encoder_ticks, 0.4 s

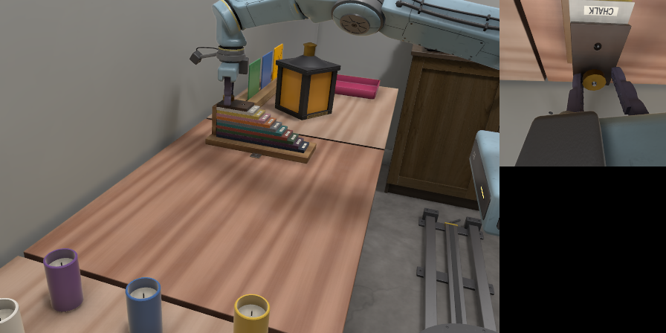R joints -8 75 -48 44 22 89 115, 762 -72 117, 0 1 -100, -26 97 1, 38. Torso joints 540. Base. Camera 357 951 459, 28 -85 -44, -94 -34 5
1954,2903,1506,2546,2296,3061,3355,38,540,0,0,2048

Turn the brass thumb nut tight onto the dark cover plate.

1975,2906,1546,2507,2253,3068,3193,38,540,0,0,2048
